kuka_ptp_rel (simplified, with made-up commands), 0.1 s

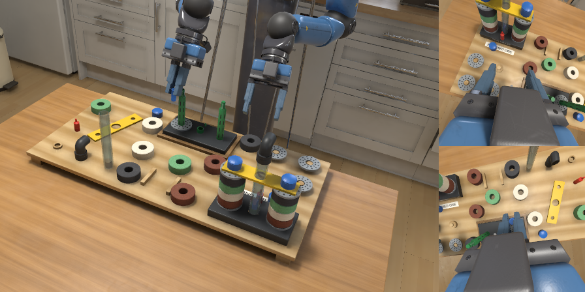R joints -29 -4 120 -15 -89 26, 466 -64 192, 50 -1 -86, -1 -100 1, 12. L joints -19 -21 128 -20 -68 28, 443 166 191, 69 10 -72, 14 -99 0, 67. Torso joints 730. Base. Camera 1306 383 741, -75 -27 -60, -40 91 8

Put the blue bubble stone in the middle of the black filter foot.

R: PTP_REL {A1 -3.62, A2 -0.45, A3 -1.52, A4 -1.51, A5 0.88, A6 3.76}
R: GRIP(9.0)
L: PTP_REL {A1 4.53, A2 0.43, A3 -2.16, A4 2.10, A5 2.54, A6 -2.82}
